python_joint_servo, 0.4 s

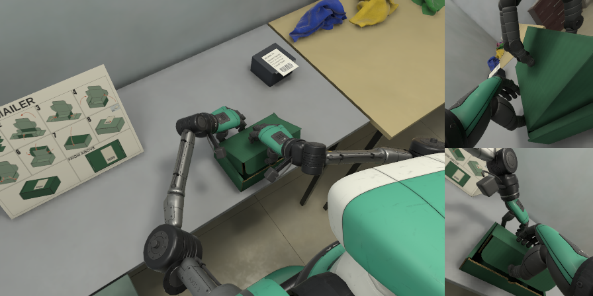R joints 41 43 -58 131 7 -84 65, 459 -82 922, 27 2 -96, 96 5 27, 56, tips 15 11 124, 21 82 125, 4 82 125, -12 82 122, -27 84 109. L joints 62 14 -59 62 88 -56 -59, 580 -60 863, 13 -20 -97, -9 97 -21, 47, tips 14 -16 124, 21 -78 125, 4 -77 125, -12 -78 122, -28 -80 109. Torso joints 268. Base. Camera 75 293 1777, 44 -28 -85, -50 -86 2
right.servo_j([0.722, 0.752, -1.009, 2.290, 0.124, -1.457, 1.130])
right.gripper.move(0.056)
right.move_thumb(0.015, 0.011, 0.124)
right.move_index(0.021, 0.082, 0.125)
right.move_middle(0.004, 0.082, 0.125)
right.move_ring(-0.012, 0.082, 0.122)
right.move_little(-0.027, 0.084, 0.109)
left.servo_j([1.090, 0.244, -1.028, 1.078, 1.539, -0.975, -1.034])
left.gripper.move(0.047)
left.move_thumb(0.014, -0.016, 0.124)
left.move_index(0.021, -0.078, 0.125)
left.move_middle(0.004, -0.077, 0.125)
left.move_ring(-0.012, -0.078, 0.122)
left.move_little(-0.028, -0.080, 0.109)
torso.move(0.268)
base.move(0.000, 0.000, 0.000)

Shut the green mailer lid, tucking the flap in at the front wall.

right.servo_j([0.684, 0.762, -1.032, 2.278, 0.045, -1.404, 1.158])
right.gripper.move(0.041)
right.move_thumb(0.016, 0.018, 0.124)
right.move_index(0.021, 0.081, 0.125)
left.gripper.move(0.046)
left.move_thumb(0.016, -0.016, 0.124)
left.move_index(0.022, -0.077, 0.125)
left.move_ring(-0.012, -0.078, 0.121)
left.move_little(-0.028, -0.081, 0.109)
